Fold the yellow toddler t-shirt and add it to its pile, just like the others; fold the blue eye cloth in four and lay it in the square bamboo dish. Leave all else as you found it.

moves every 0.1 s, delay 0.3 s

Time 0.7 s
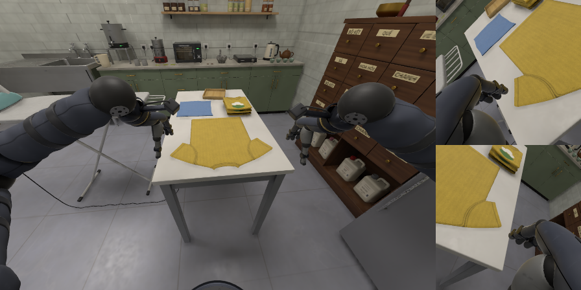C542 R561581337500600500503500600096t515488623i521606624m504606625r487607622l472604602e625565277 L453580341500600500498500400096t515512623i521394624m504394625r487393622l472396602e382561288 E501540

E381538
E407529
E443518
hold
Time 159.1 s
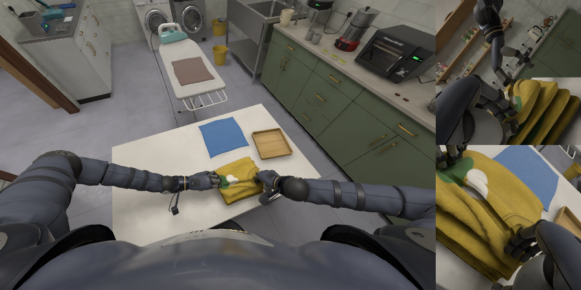C559 R550667294505599487462514592045t515517624i520576625m504577625r488577621l472579609e629585256 L500669299563573525423563510000t517457622i522442626m503444625r487449622l473447609e395593287 E500557

R500500494500502500500
R500500494500502500500e500500501
R500500495500502500500
R500500496500502499500
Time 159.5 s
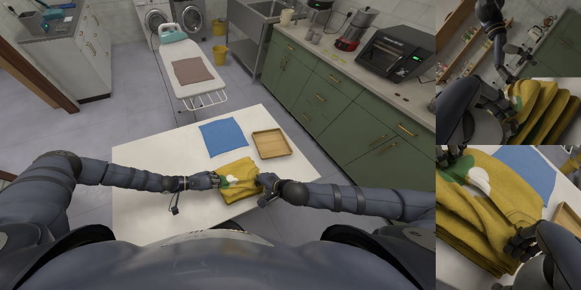C559 R550668291505599487466514593045t515517624i521576625m504577625r488577621l472579609e629586255 L500669299563573525423563510000t517457622i522442626m503444625r487449622l473447609e395593287 E500557

R500501496
R500501497500501500500i500500501
R500500498
hold
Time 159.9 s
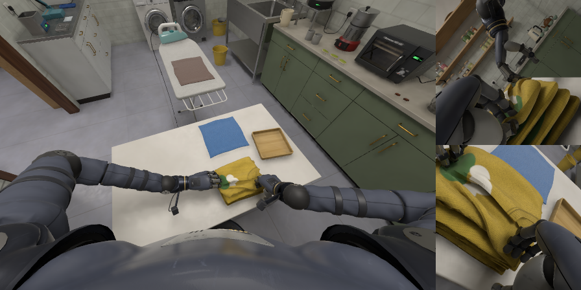C559 R550667289505599487469514594045t515517624i521576625m504577625r488577621l472579609e629586255 L500668299563573525423563510000t517457622i522442626m503444625r487449622l473447609e394593287 E500557

hold
R500499500 L500499500t502478490
R500498499i500499499m500499500 L501498500t501484493i498514495m501506498r500499500l500499500
R500497499 L502498500t499497499i499506498m501501499r500495500l500495500
R500496500500499500500 L502498499t498509502i500498499m500496500r500490500l499492500
